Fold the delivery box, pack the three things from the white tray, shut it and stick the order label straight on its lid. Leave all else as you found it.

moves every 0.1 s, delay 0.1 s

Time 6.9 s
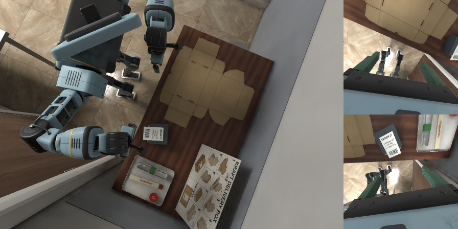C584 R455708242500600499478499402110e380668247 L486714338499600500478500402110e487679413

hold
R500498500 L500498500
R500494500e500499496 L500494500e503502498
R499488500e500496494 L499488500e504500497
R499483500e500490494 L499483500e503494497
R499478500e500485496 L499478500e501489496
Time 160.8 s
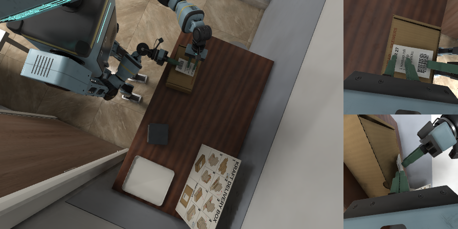C584 R512755349593521469520402493000e408755310 L528757343484587453405500532025e494722432

L500510500
R500500500
hold
hold
R499496500501501500516
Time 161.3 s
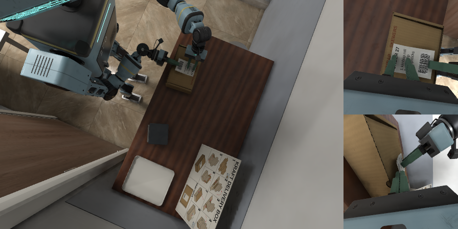C584 R511756349593521470520402494000e408755310 L528758343484586452405500532025e493722432

R498494500
R490494502e499501495
R481495504e494502492
R477495503e492502490
R479496500 L500505500
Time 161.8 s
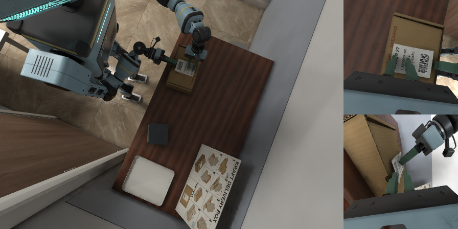C584 R505754350593522469520402493016e406755308 L528758343485586452405501532025e493723432

R486495492500499501500e485502493 L500498500
R493493482501498503500 L497490501
R496491470503498505500 L481484506
R496490460505497508500 L466486511
R496490450506495511500 L465497511
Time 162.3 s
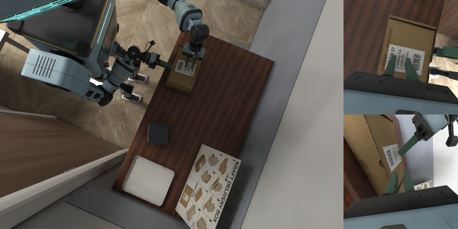C584 R500750338592530474528405489016e399756299 L521753346485587453405500531025e492723437

R498489443507494512500e497493451 L475505508
R501488441507494513500e503488446 L487512504
R503488443506495513500e506483447 L495515501
R504489449506495511500e506481453 L499514501
R504492459505496509500e504483461 L499512501
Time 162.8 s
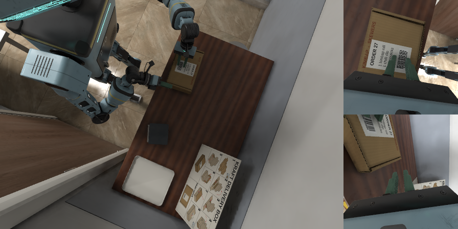C584 R500743307584552488550415483016e400749272 L514758348485587453405500531025e488727441

R502496477503498505500e503490478
R501499492 L500504500
L500493501
R501500500500500500500 L501481502
L505474509499500499500
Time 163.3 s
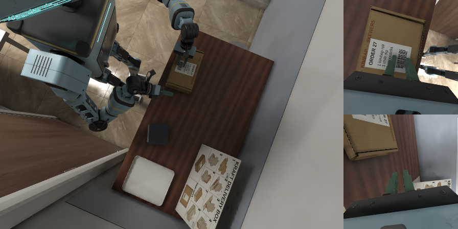C584 R501742301582556491554418481016e400746266 L514755348485587453405500531025e489726441

L510477521497500497500
L518481537496500495500
R500500501 L525484549495501493500
L527488554494501492500
L528490555493501491500
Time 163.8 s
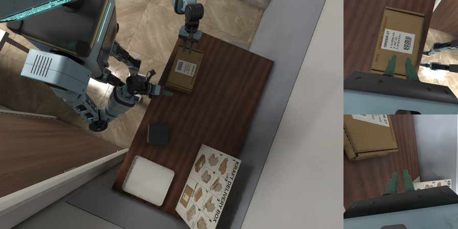C584 R501742302582556491554418482016e400746266 L524745369493584446406513531025e486721460

L528491555493501491500
L527493552494500492500
L517497533497500495500
hold
hold
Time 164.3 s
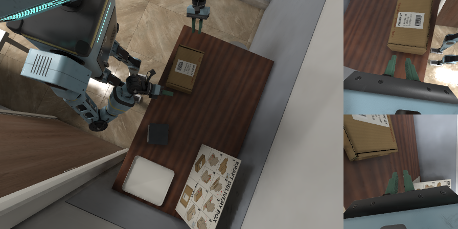C584 R501742302582556491554418482016e400746266 L535742389502579439409526531025e479716475

hold
L500500500
hold
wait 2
R500501501
hold
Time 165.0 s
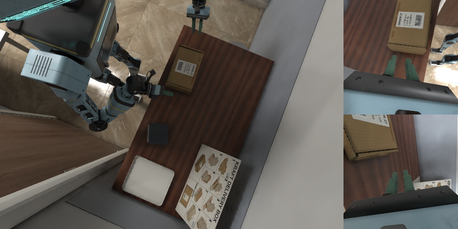C584 R501742301582556491554418481016e400746266 L535742389502579439408526531025e479716474

hold
hold
hold
hold
hold
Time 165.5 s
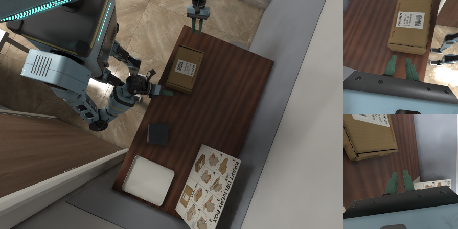C584 R501742302582556491554418481016e400746266 L535742389502579439408526531025e479716474

hold
hold
hold
hold
hold
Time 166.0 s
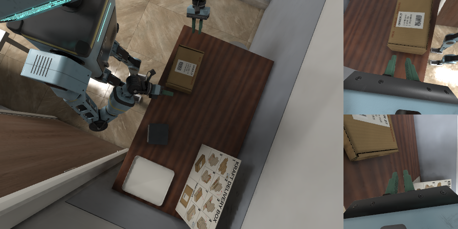C584 R501742302582556491554418481016e400746266 L535742389502579439408526531025e479716474

done
